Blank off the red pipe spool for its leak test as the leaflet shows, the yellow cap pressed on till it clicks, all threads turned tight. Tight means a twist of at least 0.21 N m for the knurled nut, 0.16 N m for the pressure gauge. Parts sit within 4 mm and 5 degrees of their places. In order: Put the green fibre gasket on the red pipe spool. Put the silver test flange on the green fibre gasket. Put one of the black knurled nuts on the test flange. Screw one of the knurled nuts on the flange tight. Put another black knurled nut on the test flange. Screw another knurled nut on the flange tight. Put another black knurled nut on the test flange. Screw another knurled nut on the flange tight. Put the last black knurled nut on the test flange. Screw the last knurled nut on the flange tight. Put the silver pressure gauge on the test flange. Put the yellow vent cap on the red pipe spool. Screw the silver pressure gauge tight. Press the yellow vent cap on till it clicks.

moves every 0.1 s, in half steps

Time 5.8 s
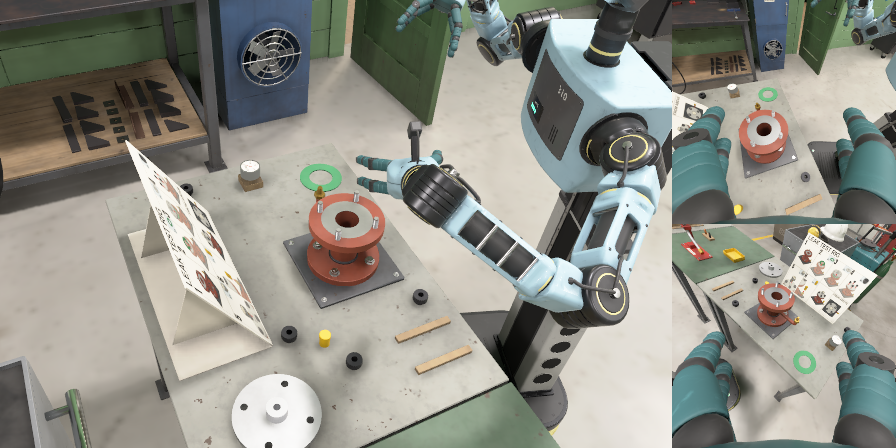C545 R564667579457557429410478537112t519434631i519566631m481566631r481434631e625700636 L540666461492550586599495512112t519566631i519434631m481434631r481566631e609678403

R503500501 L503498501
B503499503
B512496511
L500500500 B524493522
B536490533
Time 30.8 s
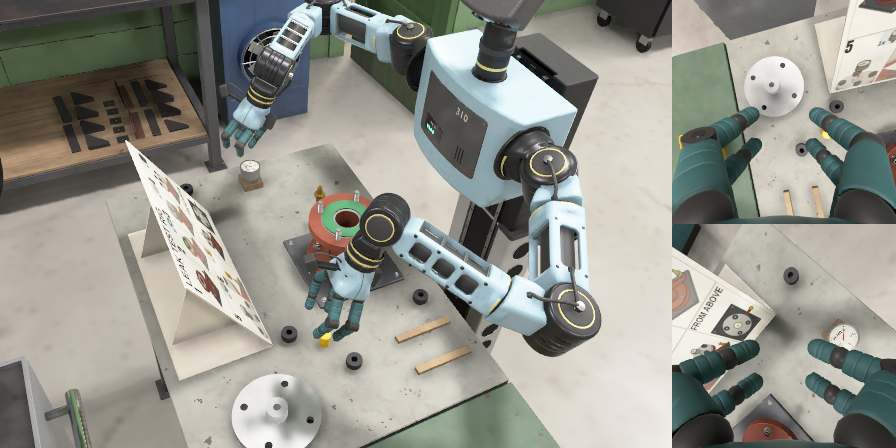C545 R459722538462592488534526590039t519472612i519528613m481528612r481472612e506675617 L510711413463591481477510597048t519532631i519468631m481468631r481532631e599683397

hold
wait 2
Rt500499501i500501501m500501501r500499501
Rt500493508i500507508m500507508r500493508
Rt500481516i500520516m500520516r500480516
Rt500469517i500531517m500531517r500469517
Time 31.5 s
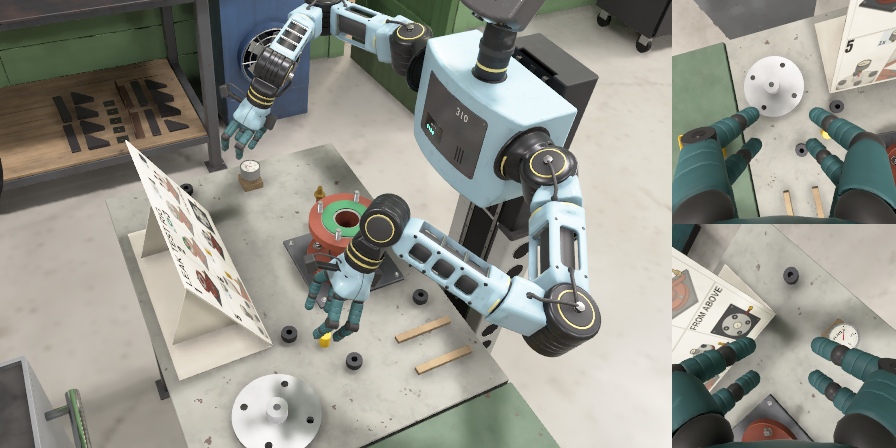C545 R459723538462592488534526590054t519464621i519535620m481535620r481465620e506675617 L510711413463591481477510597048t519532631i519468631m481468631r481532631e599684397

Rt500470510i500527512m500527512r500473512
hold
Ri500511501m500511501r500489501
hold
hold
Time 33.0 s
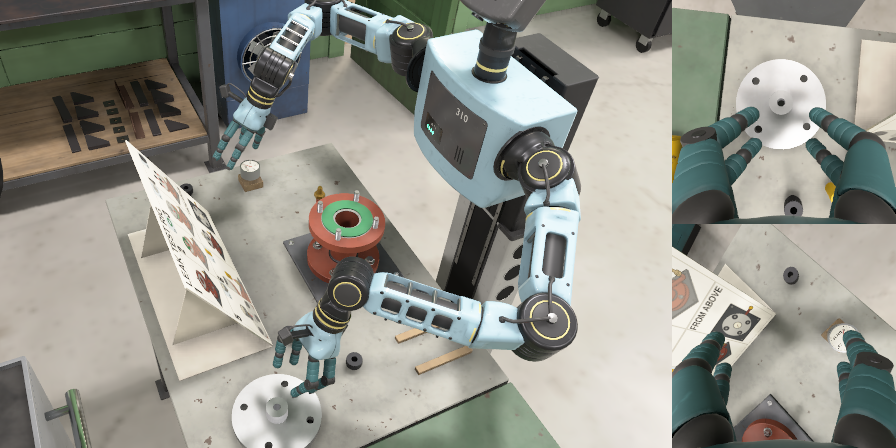C545 R459723538462592488534526591112t519434631i519566631m481566631r481434631e506675617 L498739401463590479447498585048t519532631i519468631m481468631r481532631e594694400

L490532487
L497514495499496503500
hold
hold
hold
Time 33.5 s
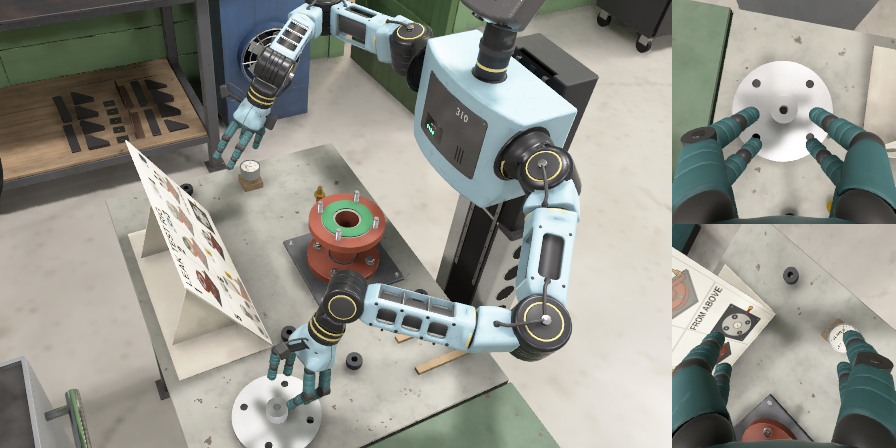C545 R459723538462592488534526590112t519434631i519566631m481566631r481434631e506675617 L497743399462590478443497582048t519532631i519468631m481468631r481532631e594696401

L492506495507500489500
L484514489514500477500
L475522482523500460500
L470526481529500452500
L472536484530500449500
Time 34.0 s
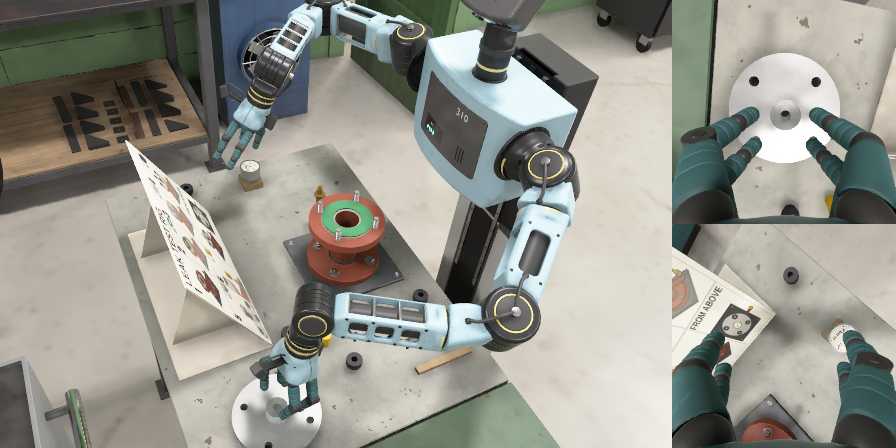C545 R459723538462592488534526591112t519434631i519566631m481566631r481434631e506675617 L493747396483598490443498582048t519532631i519468631m481468631r481532631e582695405

L477544489528500454500
R503498501 L488552496518500468500
L497550499
L503536501
L504520500
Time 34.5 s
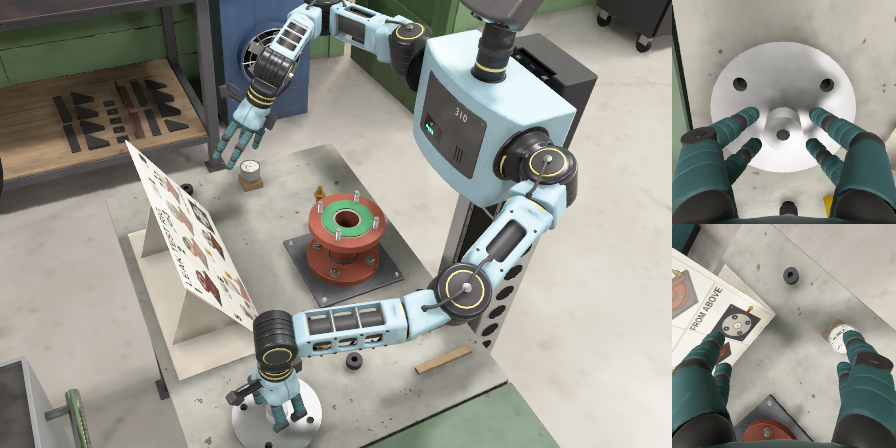C545 R459723538462592487534526590112t519434631i519566631m481566631r481434631e506675617 L491757396501600500443500582048t519532631i519468631m481468631r481532631e565694415

hold
hold
hold
hold
Lt500488500i500512500m500512500r500488500
hold
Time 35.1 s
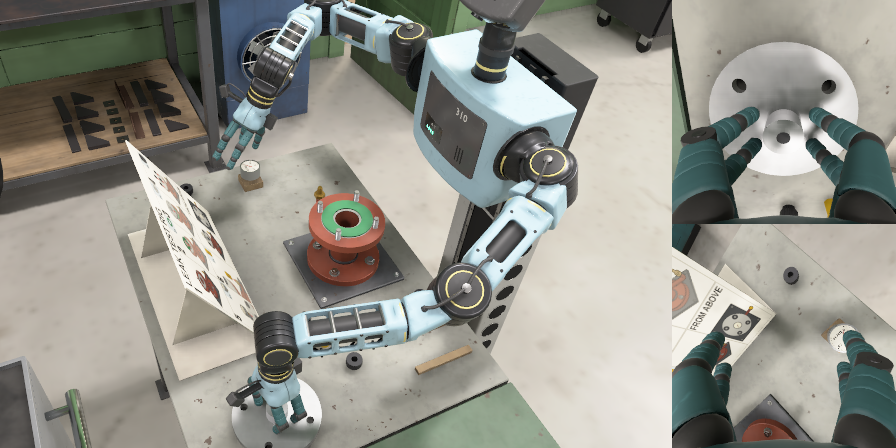C545 R459723538462592487534526590112t519434631i519566631m481566631r481434631e506675617 L491757396500600500443500582045t519530631i519470631m481470631r481530631e565694415

Lt500488500i500512500m500512500r500488500
Li500506500m500506500r500494500
Lt500495499i500507498m500507498r500493498
Lt500491497i500514495m500515495r500486495
Lt500486494i500521490m500522490r500478490
